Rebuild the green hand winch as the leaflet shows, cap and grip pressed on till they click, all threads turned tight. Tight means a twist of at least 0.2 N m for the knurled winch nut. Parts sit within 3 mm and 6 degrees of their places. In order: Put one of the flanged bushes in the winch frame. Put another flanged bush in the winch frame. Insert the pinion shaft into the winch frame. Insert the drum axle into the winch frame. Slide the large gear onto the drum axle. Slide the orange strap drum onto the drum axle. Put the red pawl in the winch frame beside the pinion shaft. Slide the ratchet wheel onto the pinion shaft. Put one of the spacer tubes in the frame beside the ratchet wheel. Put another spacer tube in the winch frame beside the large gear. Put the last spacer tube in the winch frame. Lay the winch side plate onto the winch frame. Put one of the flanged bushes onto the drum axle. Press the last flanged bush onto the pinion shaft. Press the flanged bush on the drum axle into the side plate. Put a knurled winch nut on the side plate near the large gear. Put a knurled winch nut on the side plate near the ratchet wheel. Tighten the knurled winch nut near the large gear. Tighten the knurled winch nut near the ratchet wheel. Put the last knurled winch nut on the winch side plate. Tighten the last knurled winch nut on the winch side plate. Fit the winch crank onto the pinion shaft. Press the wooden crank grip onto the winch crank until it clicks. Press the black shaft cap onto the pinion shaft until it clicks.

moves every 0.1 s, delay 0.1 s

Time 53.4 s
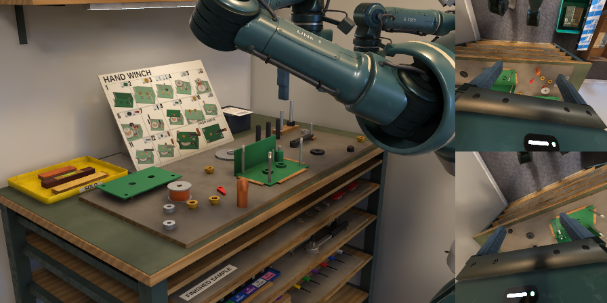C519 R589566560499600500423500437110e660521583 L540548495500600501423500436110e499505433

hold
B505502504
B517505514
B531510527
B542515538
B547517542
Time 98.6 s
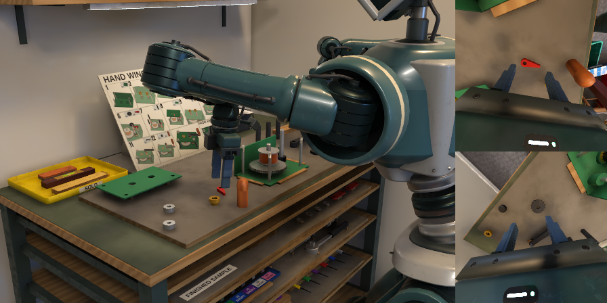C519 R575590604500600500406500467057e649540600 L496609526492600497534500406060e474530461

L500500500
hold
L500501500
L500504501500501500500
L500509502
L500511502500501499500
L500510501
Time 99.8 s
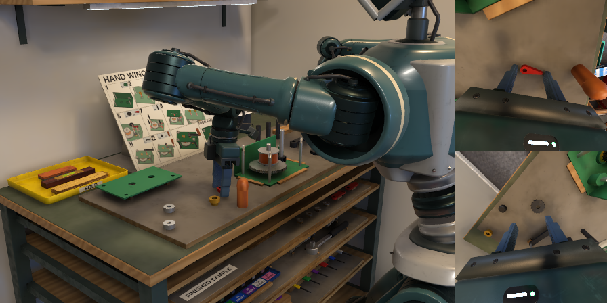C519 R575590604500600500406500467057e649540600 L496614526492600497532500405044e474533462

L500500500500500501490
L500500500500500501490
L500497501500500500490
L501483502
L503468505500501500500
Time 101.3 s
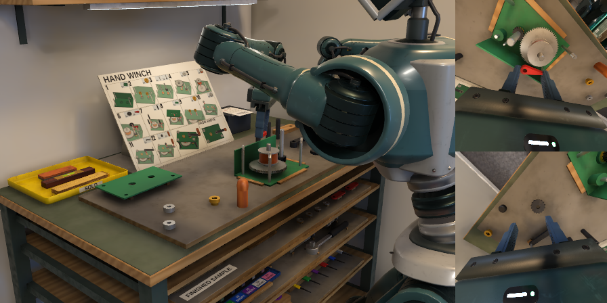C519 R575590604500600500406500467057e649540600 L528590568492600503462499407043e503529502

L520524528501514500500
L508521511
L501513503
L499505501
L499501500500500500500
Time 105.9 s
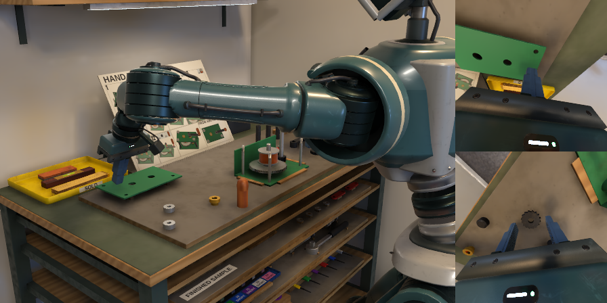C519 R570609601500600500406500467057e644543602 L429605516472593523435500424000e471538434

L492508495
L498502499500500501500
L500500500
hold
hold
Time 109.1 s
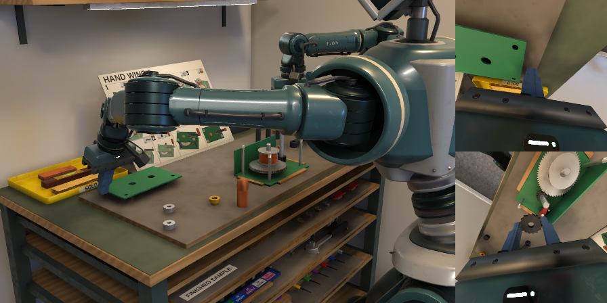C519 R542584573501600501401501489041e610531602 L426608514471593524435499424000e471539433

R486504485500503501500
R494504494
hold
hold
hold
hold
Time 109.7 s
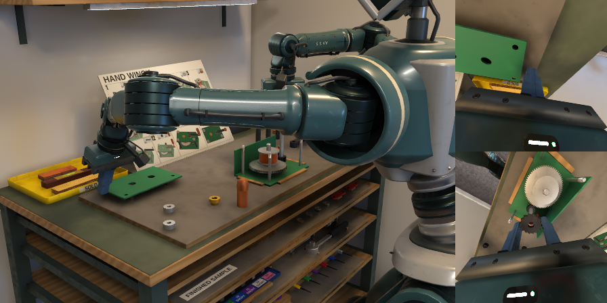C519 R538585569500600501400500492041e605531601 L426608514471593524435499424000e471539433

R501503501
R501505501500501500500
R501504501
R500503500
R500503500
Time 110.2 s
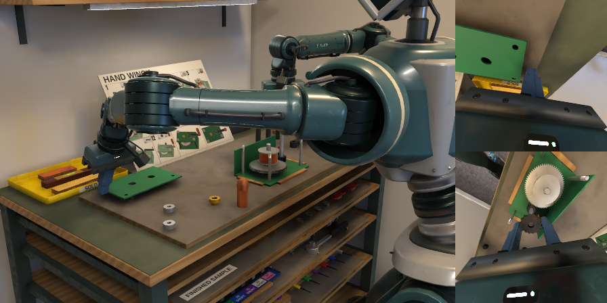C519 R538587569500600501400500493041e605532602 L426608514471593524435499424000e471539433

R500503500
R500502500
hold
hold
R500508500
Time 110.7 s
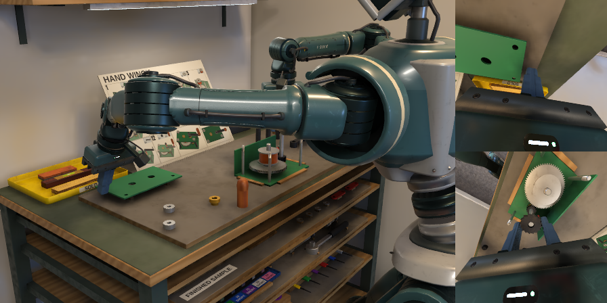C519 R538588569500600501400500493041e605532602 L426608514471593524435499424000e471539433

R500517500
R500523500e499508501
R500524500e499508501
R501524500e499510501
R501523500e500509501
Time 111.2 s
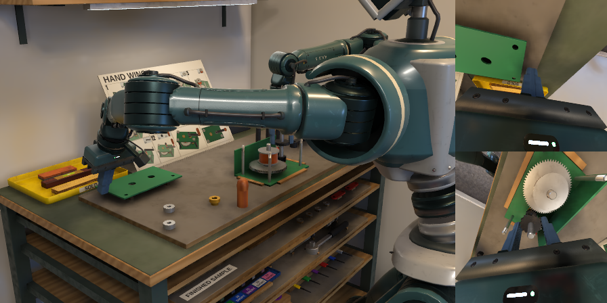C519 R538600569500600500400500493041e604537602 L426608514471593524435499424000e471539433

R500519500
R500513500
R500507500
R500504500500500500510
R500502500500500500508
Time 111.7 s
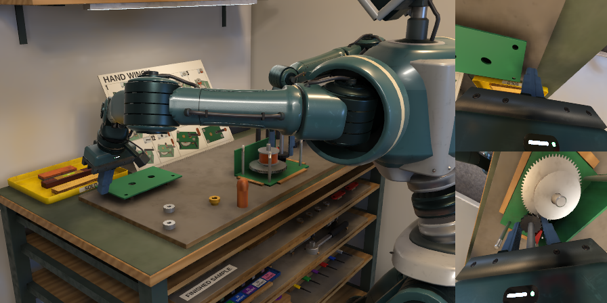C519 R538606569500600500400500493041e604539602 L426608514471593524435499424000e471539433

hold
hold
R500497501
R500484503
R501471508500499500500
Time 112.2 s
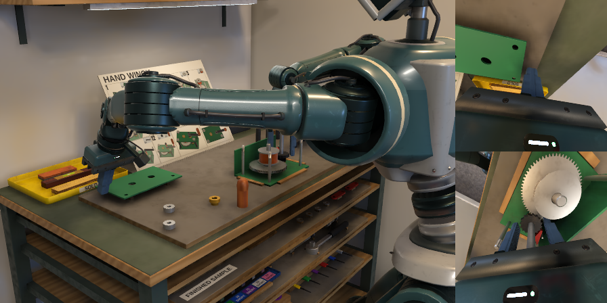C519 R538604570500600500400500493049e604539602 L426608514471593524435499424000e471539433

R502468524500497500500
R502473543500495500483
R503485555499494500500
R504495560499494500500
R504499562500494500500
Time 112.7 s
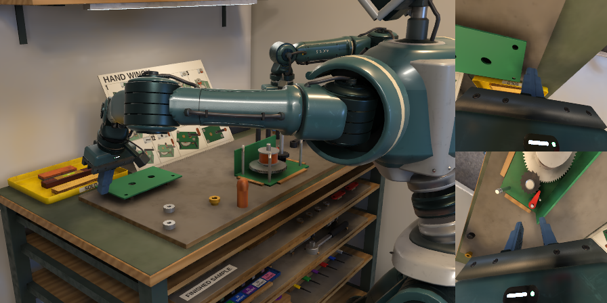C519 R540592593500600499401500484032e614536604 L426608514471593524435499424000e471539433

R504500562501493500500e505501501
R504500561501493500500e501499500
R504499561501494500500
R504499562501494500500
R503500558501493500500
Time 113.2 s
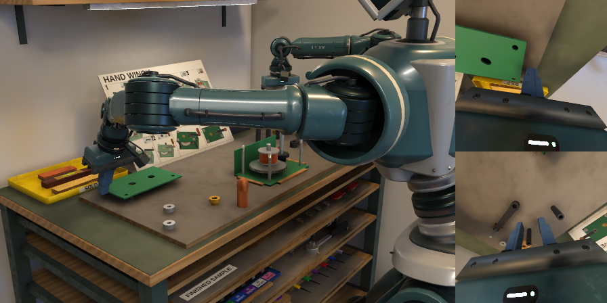C519 R542592628500600499404500472032e613537604 L426608514471593524435499424000e471539433

R502505542501495500500
R501508524501497500500
R500506511
R499502503
hold
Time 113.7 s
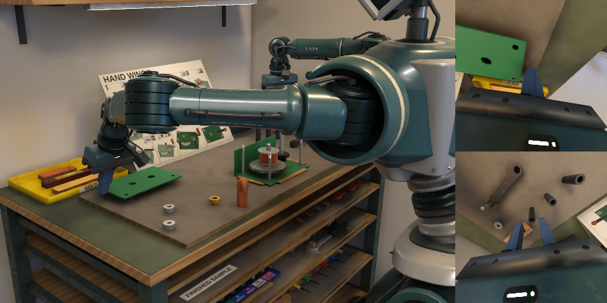C519 R543594641500600500406500467032e608539603 L426608514471593524435499424000e471539433

hold
R499506499
R498511499
R499517499
R500520500
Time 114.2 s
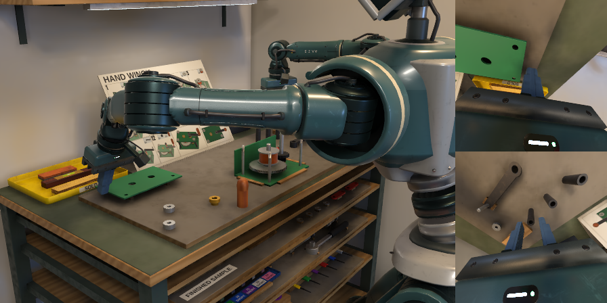C519 R543599640500600500406500467032e608541603 L426608514471593524435499424000e471539433

R500518500
R500512500
R500507500
R500504500501500500468
R500502500
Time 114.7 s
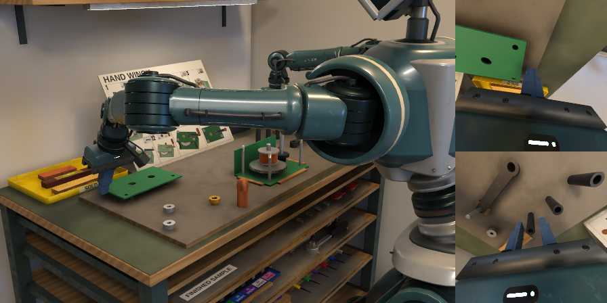C519 R543605640500600501406500467028e608543603 L426608514471593524435499424000e471539433

hold
hold
hold
hold
R500497500
R500483500
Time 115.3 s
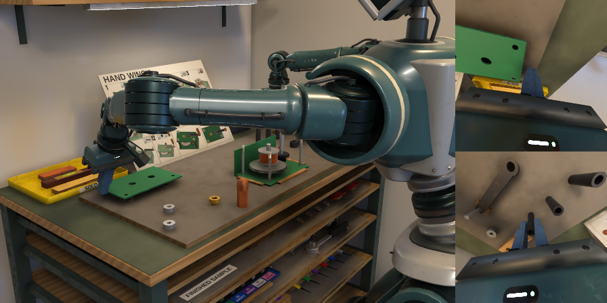C519 R543605640500600501406500467014e608543603 L426608514471593524435499424000e471539433

R500469497
R502464480499498500500
R505468461499496500500
R507477448500494500500e525487502
R508486440499493499500e522491501
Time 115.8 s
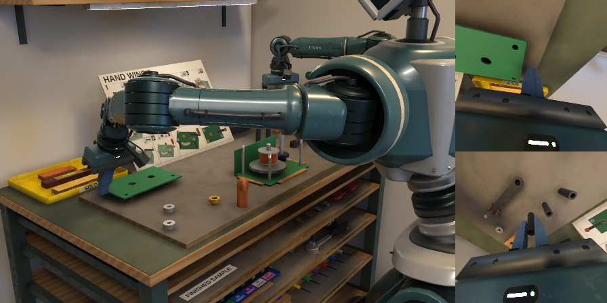C519 R544589629500600501407500463014e617536604 L426608514471593524435499424000e471539433

R509489437499493499500e518493500
R509489437499494500500e514492499
R509490437499494500500e507494499
R508489436499493499500
R508489436499493499500
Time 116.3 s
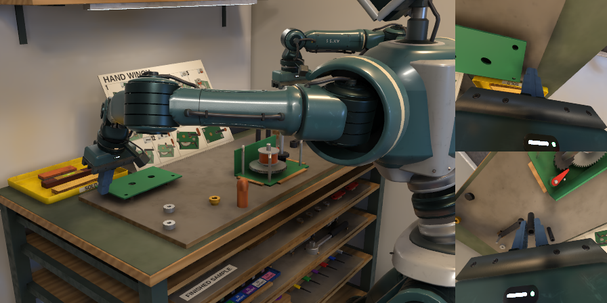C519 R549583595500600501413500452014e622532604 L426608514471593524435499424000e471539433

R508491440499493500500
R506498456499495500500
R503504474
R501505488499499500500
hold
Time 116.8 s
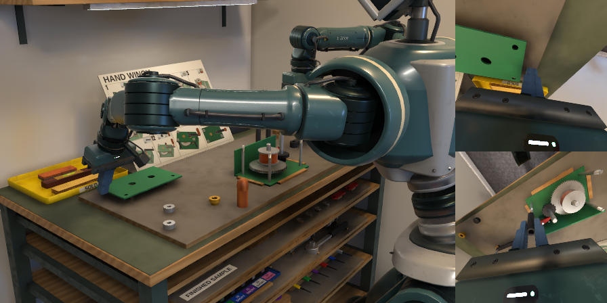C519 R552581571500600501417501444014e619531603 L426608514471593524435499424000e471539433

R500500499
hold
R500500500
R500502500
R501504500
R501504500
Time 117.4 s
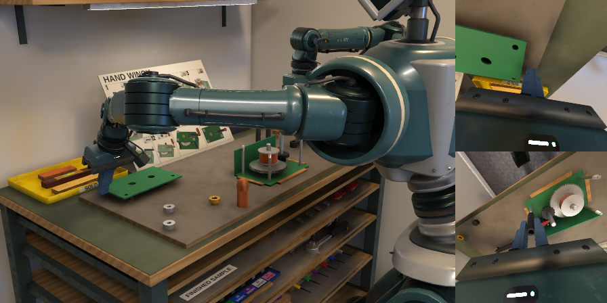C519 R552582571500600501417500444014e619531603 L426608514471593524435499424000e471539433

R500503501
R500503500
R500503500
hold
hold
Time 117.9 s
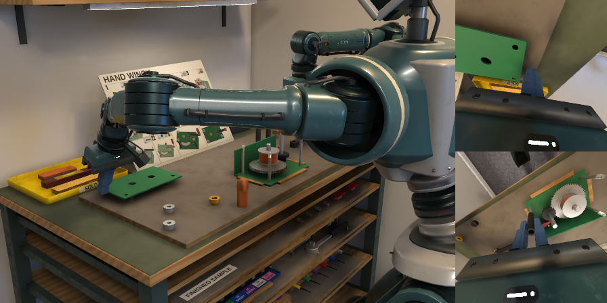C519 R552584571500600501417500444014e619532604 L426608514471593524435499424000e471539433

R500500500
hold
R500501500
R500508500
R500517500e498504500
R500523500e500505501
R501526499
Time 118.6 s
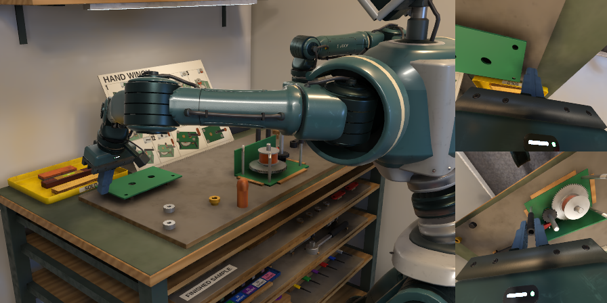C519 R552589571500600501417500444014e619534604 L426608514471593524435499424000e471539433

R501527500
R500526500
R500521500
R500513500
R500507500
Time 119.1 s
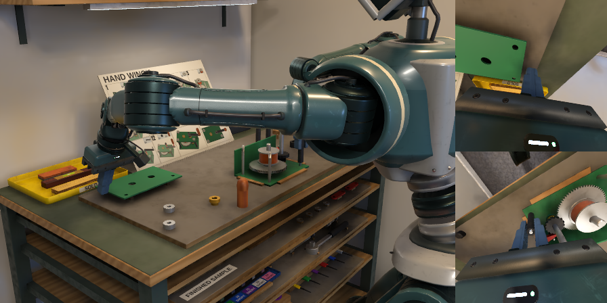C519 R552603571500600500417500444014e618539604 L426608514471593524435499424000e471539433

R500504500500500499510
hold
hold
hold
R500497500
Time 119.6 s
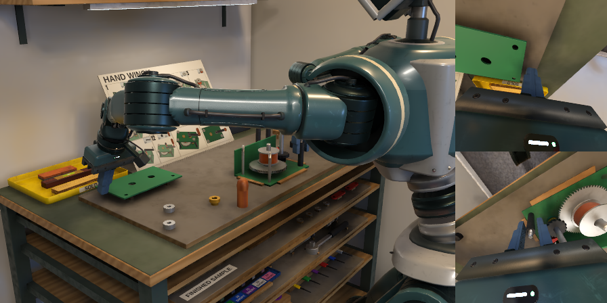C519 R552604571501600500417501444024e618540604 L426608514471593524435499424000e471539433

R500484500
R499470501
R497460510
R493459523500500500508
R488472538e505489499
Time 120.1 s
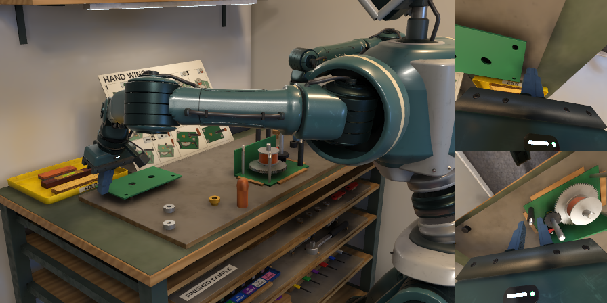C519 R551590574500600501417501444024e619534604 L426608514471593524435499424000e471539433

R484487551e499494499
R482496557500500500500
R482500558
R482506557
R482511557
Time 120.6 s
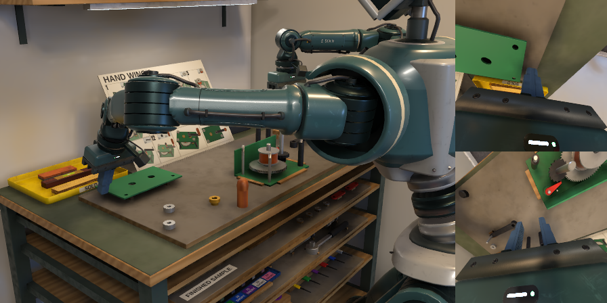C519 R542584603500600500417500444032e616534604 L426608514471593524435499424000e471539433

R482514557
R484516554
R488517538
R493516521
R497510509
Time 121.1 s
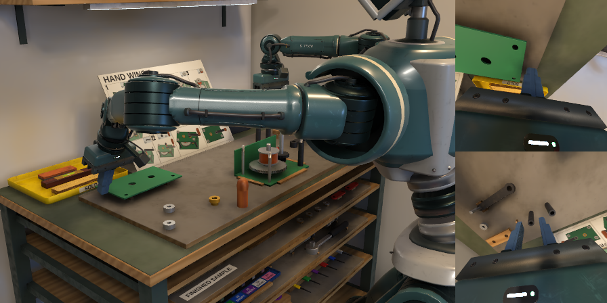C519 R535592628501600499417500444032e604538602 L426608514471593524435499424000e471539433

R499504502
hold
hold
R500505500
R500511500500499500500
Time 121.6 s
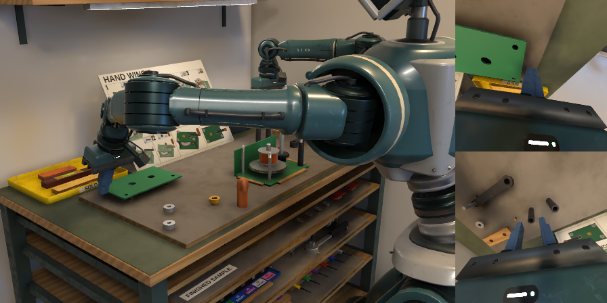C519 R534594630500600500417500444032e604539602 L426608514471593524435499424000e471539433

R500518500
R500520500
R500518500
R500513500
R500508500
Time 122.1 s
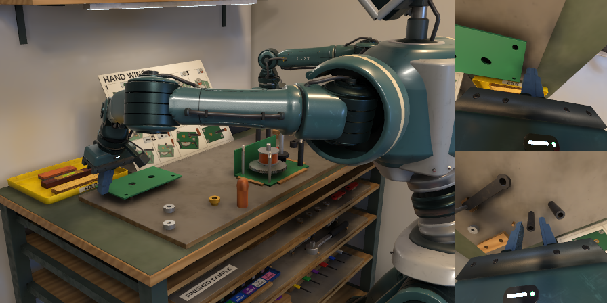C519 R534603630500600500418500443032e603543602 L426608514471593524435499424000e471539433

R500504500500500501468
hold
hold
hold
hold
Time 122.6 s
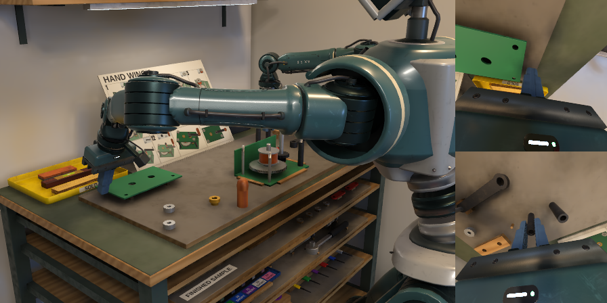C519 R534605630500600500418500443015e604544602 L426608514471593524435499424000e471539433

hold
R500497500
R499484499
R498469496e501482499
R495458484500499500500e500478499
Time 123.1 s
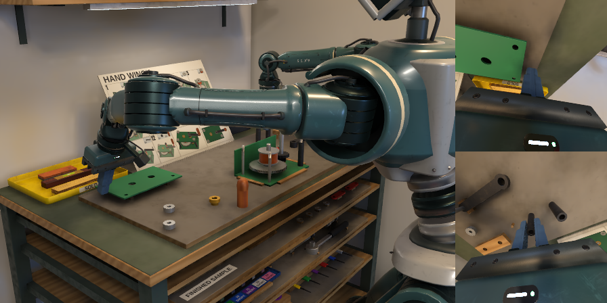C519 R534600629499600500418500443014e604540602 L426608514471593524435499424000e471539433

R491455470500497499500
R487464458500496499500
R484477449500495500500
R483484444500494500500
R483487442499494500500
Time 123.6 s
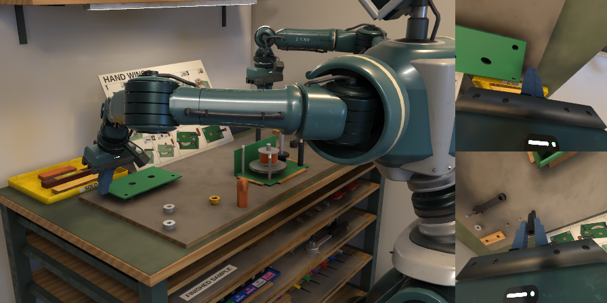C519 R527582608500600501422500437014e601532601 L426608514471593524435499424000e471539433

R483491442499494500500
R482493442500494500500e478492490
R482497442500495500500e474491487
R482500441499495500500e471494485
R482502442499494500500
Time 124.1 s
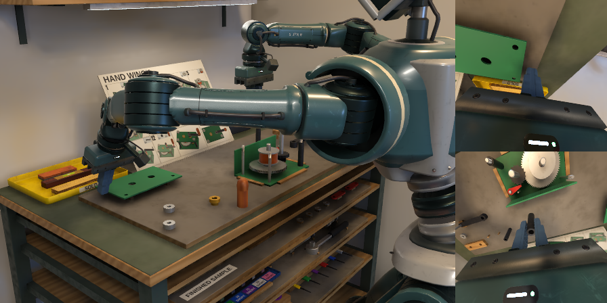C519 R517578576500600501429501429014e588528594 L426608514471593524435499424000e471539433

R483503445500494500500
R488507460500496500500
R493510478
R498507491499499501500
R500502498
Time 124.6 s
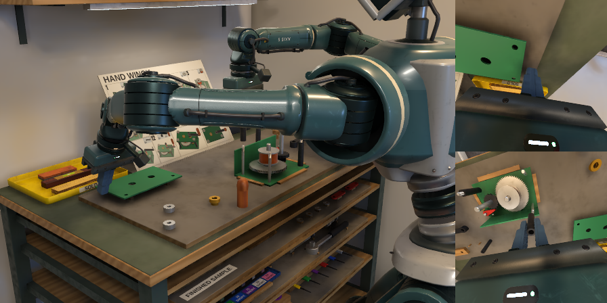C519 R511581554500600500435500424014e577529588 L426608514471593524435499424000e471539433

hold
hold
R500502501
R500504500
R500504500
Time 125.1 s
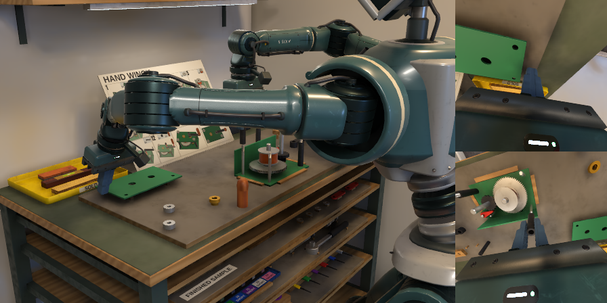C519 R511582554499600500435500424014e577529589 L426608514471593524435499424000e471539433

R500504500
R500504500
R500503500
R500502500
hold
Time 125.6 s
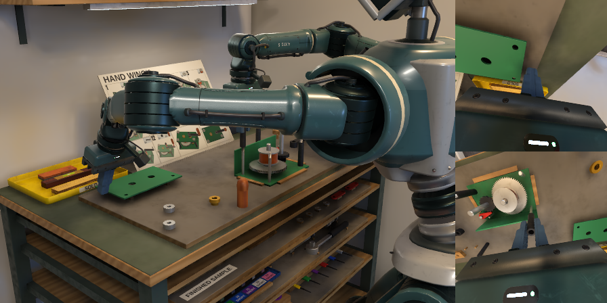C519 R511584554500600500435500424014e577530589 L426608514471593524435499424000e471539433

hold
hold
R500508500
R500518500
R500524501
R500525501
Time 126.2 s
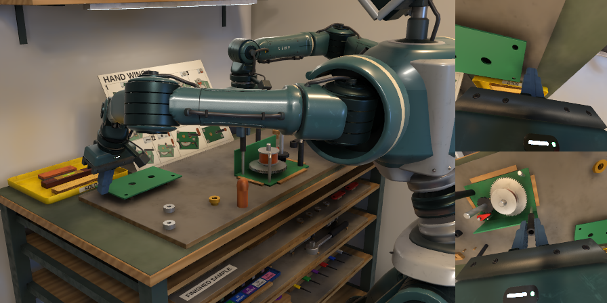C519 R511590554500600500435500424014e577533589 L426608514471593524435499424000e471539433

R500527500
R500526500
R500520500
R500513500
R500508500
